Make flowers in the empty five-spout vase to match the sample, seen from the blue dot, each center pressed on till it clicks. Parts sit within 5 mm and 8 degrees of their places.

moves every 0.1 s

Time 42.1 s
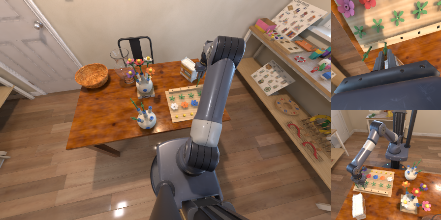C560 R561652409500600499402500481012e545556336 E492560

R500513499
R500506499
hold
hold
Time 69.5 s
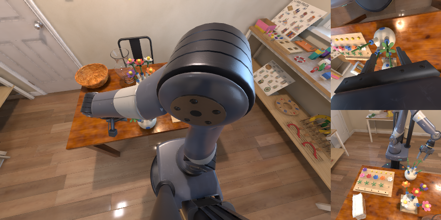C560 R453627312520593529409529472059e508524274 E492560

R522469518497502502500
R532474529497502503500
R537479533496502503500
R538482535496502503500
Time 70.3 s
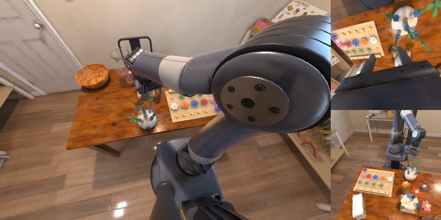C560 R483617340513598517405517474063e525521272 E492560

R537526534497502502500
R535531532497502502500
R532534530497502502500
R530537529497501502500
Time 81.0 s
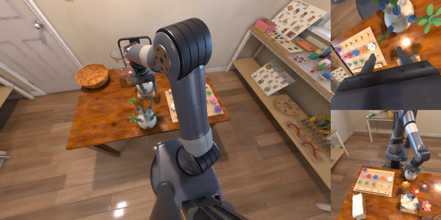C560 R476631357522597486403520490063e504533303 E492560

R543523517502498504500
R543524518503498503500
R543524518503498503500
R544524518503498504500
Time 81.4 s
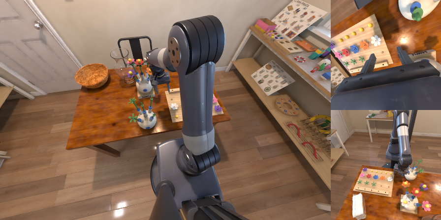C560 R494642365516598489402515488063e511533308 E492560

R544524517502498504500
R544524517502498503500
R543524518503498503500
R543525518503498503500
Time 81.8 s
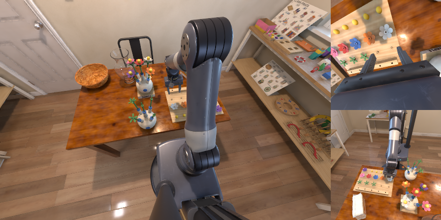C560 R513653373510599493401509486063e518536315 E492560

R544525518503498503500
R543524518503498503500
R543523517502498504500
R543523517502498504500
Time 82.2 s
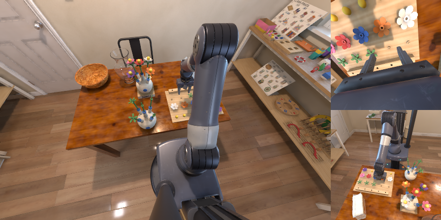C560 R532663381505600496402504483063e528542324 E492560

R541523517503498503500
R537521515502499502500
R530516512502499502500
R520511508
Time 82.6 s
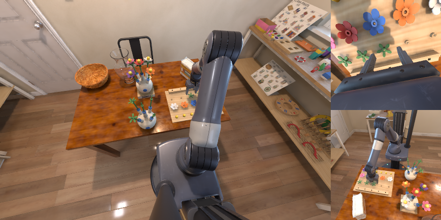C560 R546672387500600499402500481063e538549332 E492560

R510505504
R504501501
hold
hold
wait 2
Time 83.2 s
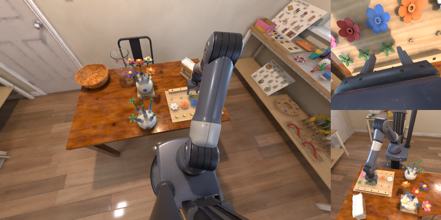C560 R548673388501600499402501481063e539551333 E492560

hold
R499500499500500501500
hold
hold
R500499499
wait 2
R500503499
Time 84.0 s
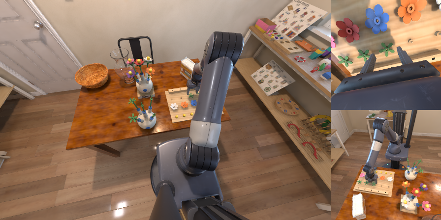C560 R548673387500600499402500481063e540551333 E492560

R499509500
R499516500
R500520500
R500517499
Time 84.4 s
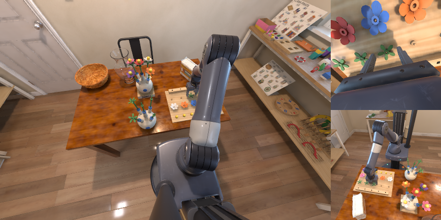C560 R548679388500600499402500481063e540554336 E492560

R500511499
R500504500
hold
hold
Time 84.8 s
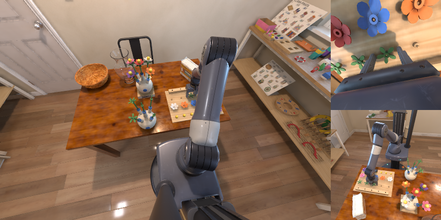C560 R548683388500600499402500481063e540556337 E492560

R501500499500500500476
hold
R500499499
hold
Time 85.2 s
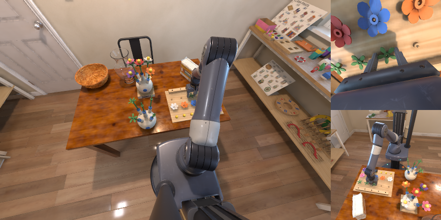C560 R548683388500600499402500481048e540556337 E492560

R500498499
R500492499
R499483498
R491474493
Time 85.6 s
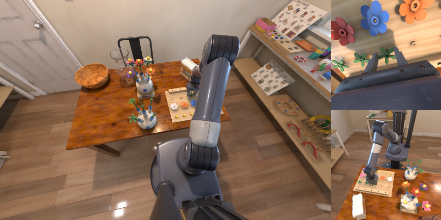C560 R547678387500600499402500481047e540554336 E492560

R482469487
R474467481
R468468477
R466470476
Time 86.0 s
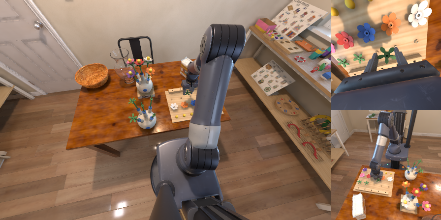C560 R535664379500600499402500481047e533543325 E492560

R465470475
R465470475
R466470475
R466469475
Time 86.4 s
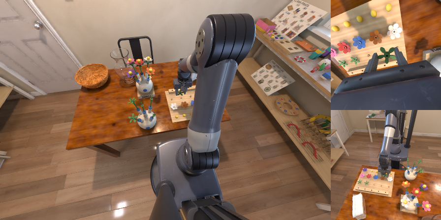C560 R520651368501600499402500481047e526533311 E492560

R466470475
R465470475
R465470475
R465470475
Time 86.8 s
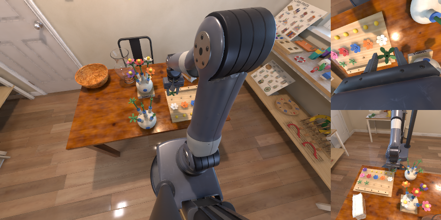C560 R505638357501600499402501481047e522526296 E492560

R465470476
R465469476
R466470476500500501500
R464472475
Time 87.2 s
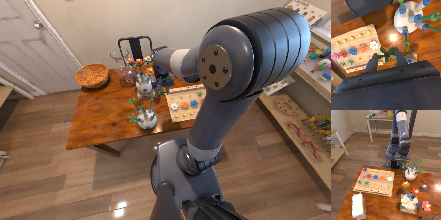C560 R489625347501600500402501481047e522523283 E492560

R463474474
R462475473
R462477474
R465479476
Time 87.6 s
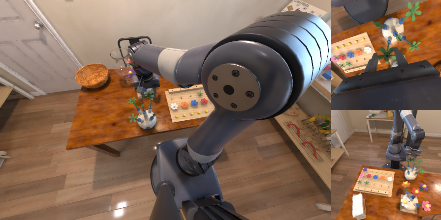C560 R473614335501600500402501481047e522522276 E492560

R470482480
R478487486
R486492491
R495496496
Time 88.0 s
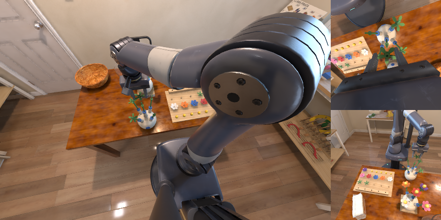C560 R464609329501600500402501481047e522522274 E492560

hold
R501500500
hold
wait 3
R501500501
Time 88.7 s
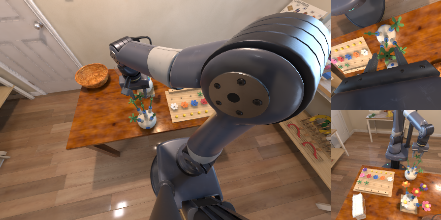C560 R464609329500600500402500481047e522522274 E492560

hold
hold
hold
R501503500
R501507501
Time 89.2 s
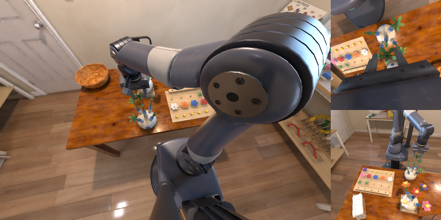C560 R464610330500600500402500481047e521522275 E492560

R502514501
R501520501
R501520500
R501517500
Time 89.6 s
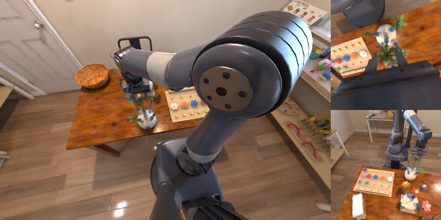C560 R465617330501600499402500481047e519522277 E492560

R501513500
R500511500
R501513500
R501517500
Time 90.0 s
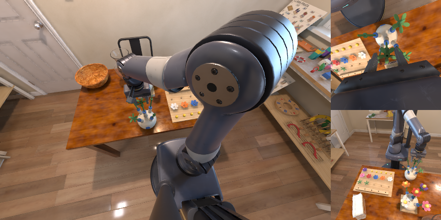C560 R465623330501600500402500481047e517523279 E492560

R501516500
R501512500
R501506500
hold
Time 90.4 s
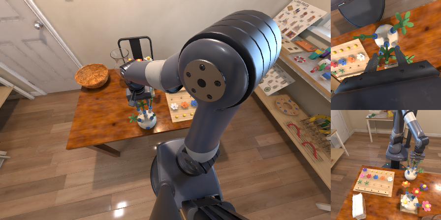C560 R465629330500600500402500481047e515523281 E492560

hold
R501501500500500500511
hold
hold
hold
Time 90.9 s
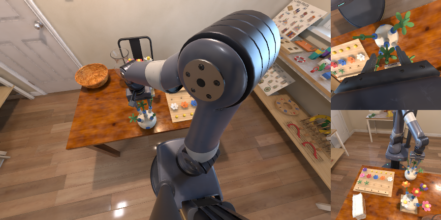C560 R465629330501600499402500481058e515523281 E492560

R500496500
R500492500
R501484499
R502474499
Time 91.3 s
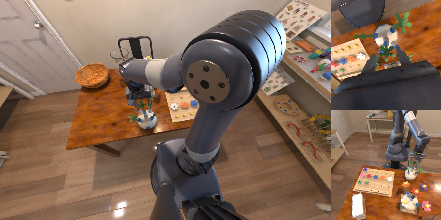C560 R465625330500600500402500481058e516523280 E492560

R510471505500500500505
R525475515
R538489522
R544507525
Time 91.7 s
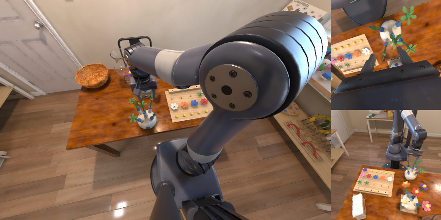C560 R474616336500600499402500481063e522522276 E492560

R544520526
R545525526
R545526526
R544527525
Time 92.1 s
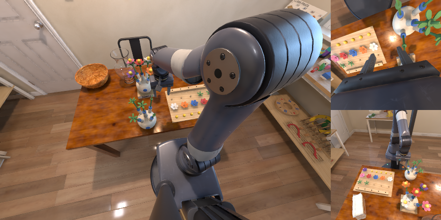C560 R493625347500600499402499481063e523523282 E492560

R544527525
R544528525
R544528525
R545528526
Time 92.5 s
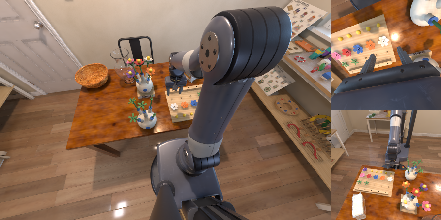C560 R511637358499600499402499481063e524525294 E492560

R544527526
R543527525
R543527525
R543527525
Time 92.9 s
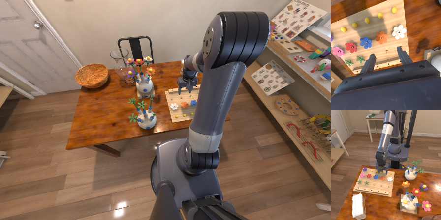C560 R530649369499600499402499481063e530531309 E492560

R544527525
R544528525
R544528525500500499500
R544528525
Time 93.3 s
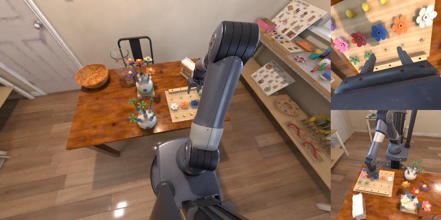C560 R548661380499600499402499481063e539541323 E492560

R542526524
R539524522501500499500
R531520518
R520513512
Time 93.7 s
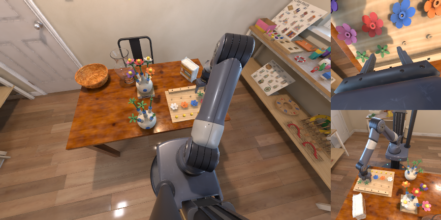C560 R564671390500600499402500481063e548553332 E492560

R511507506
R505503502
R501500500
hold
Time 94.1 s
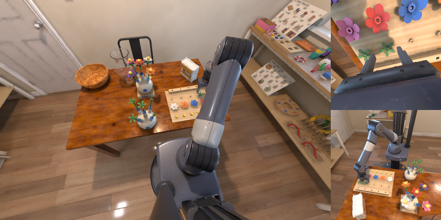C560 R568673392500600499402500481063e550555334 E492560

hold
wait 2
R499499499
hold
hold
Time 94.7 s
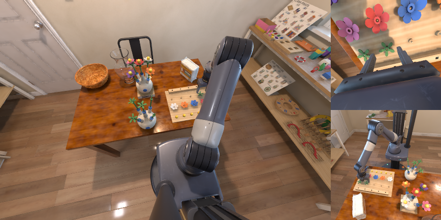C560 R567673392500600499402500481063e550555334 E492560

hold
R500503499
R500508499
R499515499
R499520499
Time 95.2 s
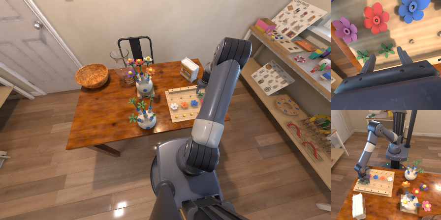C560 R567677392500600499402500481063e550557336 E492560

R500518500
R500511500
R500505499
hold
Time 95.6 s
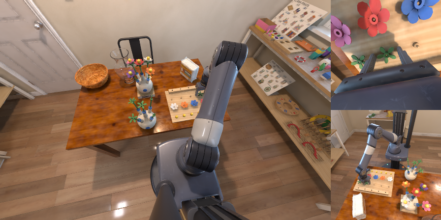C560 R567683392500600499402500481063e551560338 E492560

hold
R500499499500500500476
hold
hold
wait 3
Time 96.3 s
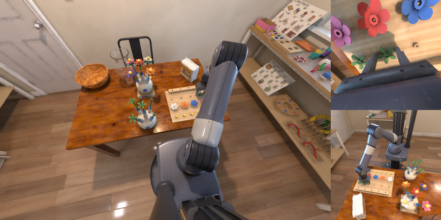C560 R567683391500600499402500481055e551560338 E492560

hold
hold
R500498499
R500492499
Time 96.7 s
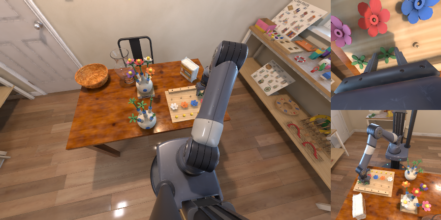C560 R567682391500600499402500481047e551560338 E492560

R498484498
R491475491501498501500
R482470483502497502500
R473471475502496502500
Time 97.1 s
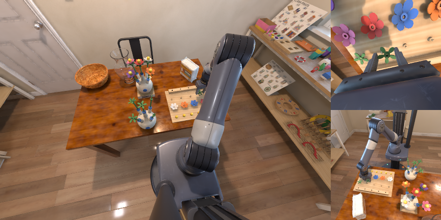C560 R562671387499600501402499478047e548552332 E492560

R467474469503494503500
R465475467503494503500
R466475467503494503500
R465476467503494504500
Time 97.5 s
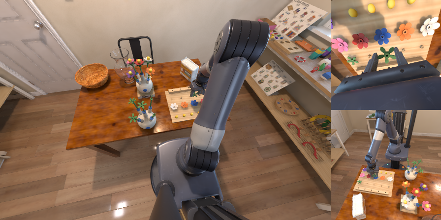C560 R549662374495600506405497470047e540538318 E492560

R465476467503495504500
R466475467503495503490
R465475467503494503500
R465476467502494504500
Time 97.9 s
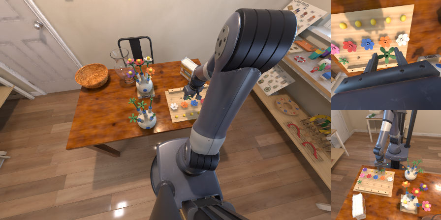C560 R531650358489599511408494461047e533528300 E492560

R465476467502494504500
R465475468503494504500
R465475468503494504500
R465475467503494504500
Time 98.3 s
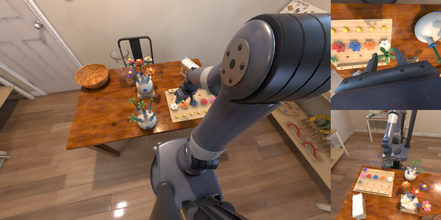C560 R516639344483598514412492453047e529522279 E492560

R465475467503494503500
R465475467503494503500
R465476468502494504500
R465475468502494504500
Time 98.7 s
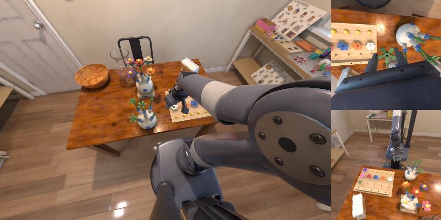C560 R501629330478596517417491445047e532522257 E492560

R466475468503494504500
R468477469503495504500
R471480474502495504500
R479485482
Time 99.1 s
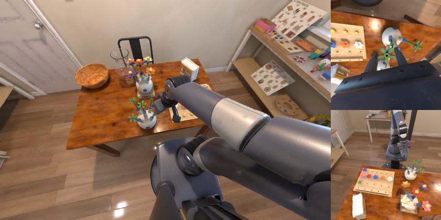C560 R488619317472594520422490438047e544525243 E492560

R487490490500498501500
R493494495500499501500
hold
hold
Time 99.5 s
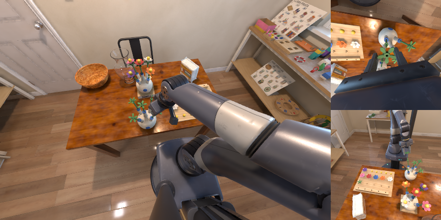C560 R486617315471594519423489438047e547526242 E492560

hold
hold
R501500501
R501501502
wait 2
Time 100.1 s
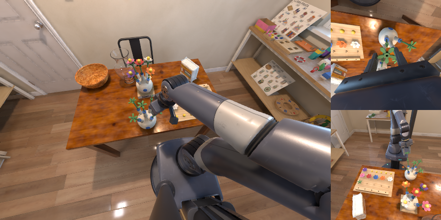C560 R486618316471594519423489438047e547526242 E492560

hold
R499503501
R498507502
R496513503
R494518505
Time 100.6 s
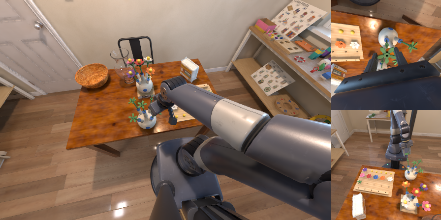C560 R485621316471594519423489438047e545525245 E492560

R494519505
R495516504
R497512503
R497510502
